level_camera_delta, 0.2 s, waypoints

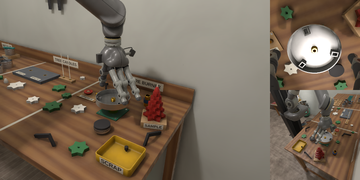R -70 335 692, 1 100 -1, 60 -1 -80, 152, tips 0 -91 175, 30 123 158, 0 88 178, -30 124 157. Camera 1239, 2 43 90, 100 -5 0

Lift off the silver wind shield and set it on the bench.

R500518500500500500499t500501500i500502498m500500500r500500500
